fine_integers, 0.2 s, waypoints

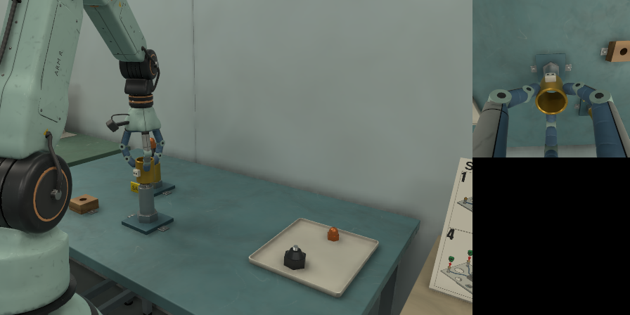R 398 149 1025, 0 1 -100, 61 79 1, 42, tips 0 -28 146, 25 15 146, -26 15 146. Base. Camera -324 -554 1349, 82 48 -30, 51 -86 1
39771,14947,102486,10110,29736,129,4243,0,-2840,14619,2530,1470,14610,-2604,1486,14594,0,0,0

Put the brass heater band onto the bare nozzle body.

39648,14876,102186,10240,29692,129,2772,0,-1310,14035,505,322,13672,-600,311,13697,-9,11,0
